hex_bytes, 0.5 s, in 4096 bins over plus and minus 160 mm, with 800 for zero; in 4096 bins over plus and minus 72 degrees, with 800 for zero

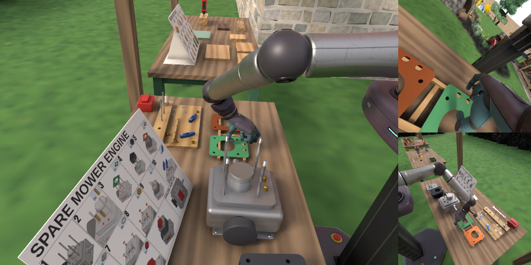R 172 599 764, 0 100 -3, 100 0 -8, 36, tips 15 12 111, 15 82 113, 6 43 74, -10 40 66, -21 39 60. Base. Camera 628, 1 59 81, 100 -3 0

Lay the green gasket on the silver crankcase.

8008038F18007ED7F2A0C800800800800800800800800800800800800800800800800800800
